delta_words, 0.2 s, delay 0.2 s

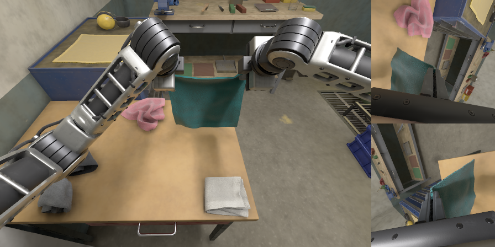R 168 265 418, -2 71 70, 1 70 -71, 3. L -50 264 414, -2 71 71, -1 -71 71, 3. Base. Head 0 49. Camera 1347, 0 75 66, 100 0 0

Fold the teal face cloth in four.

R right 3 down 32 near 6 tipright 1 close 3 L left 2 down 34 near 6 tipaway 0 open 2 E499501
